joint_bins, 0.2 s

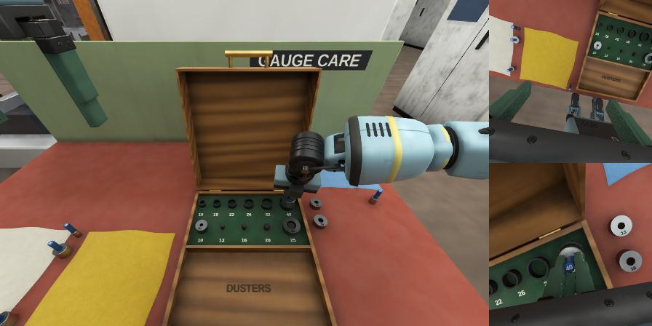R joints 122 30 -111 104 -101 70 -94, 528 -138 80, 26 -4 -97, -18 -98 0, 13. L joints 2 139 55 106 -40 96 -129, 365 231 424, 0 0 -100, 0 -100 0, 110. Torso joints 446. Base. Head 0 41. Camera 175 0 517, 75 0 -66, 0 -100 0

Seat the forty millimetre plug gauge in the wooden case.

129 127 125 128 128 125 129 1 128 128 128 128 128 128 128 255 128 128 128 128 128 128
